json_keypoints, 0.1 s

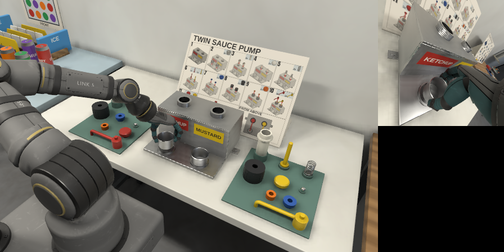R 434 68 47, 1 0 -100, 65 -76 1, 45, tips 12 10 105, 20 68 105, 5 68 105. Base. Camera -136 -322 616, 70 38 -60, 49 -87 2
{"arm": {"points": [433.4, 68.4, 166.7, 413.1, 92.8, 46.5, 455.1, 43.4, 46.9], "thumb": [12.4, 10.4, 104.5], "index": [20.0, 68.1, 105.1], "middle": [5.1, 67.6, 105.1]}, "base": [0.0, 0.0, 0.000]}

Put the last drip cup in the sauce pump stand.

{"arm": {"points": [433.2, 69.1, 164.8, 417.8, 87.7, 44.6, 450.2, 49.8, 44.9], "thumb": [13.6, 21.3, 103.5], "index": [19.9, 62.6, 105.4], "middle": [5.2, 62.6, 104.2]}, "base": [0.0, -0.1, 0.000]}
